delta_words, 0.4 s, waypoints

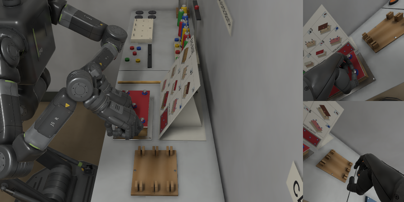R -95 669 748, 0 100 0, 100 0 -3, 15, tips 18 26 107, 17 68 108, 6 43 74, -10 40 66, -21 39 60. L -128 797 987, 0 100 1, -100 0 3, 3, tips 17 -33 106, 18 -59 108, 6 -44 65, -10 -41 58, -21 -40 53. Base. Camera 862, -1 58 81, 100 2 0

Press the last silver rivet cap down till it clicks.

R right 0 open 1t500500500i500500500m500500500r500500500l500500500 L down 5 tipaway 0 open 1t500501500i500499500m500500500r500500501l500500501 B500500500
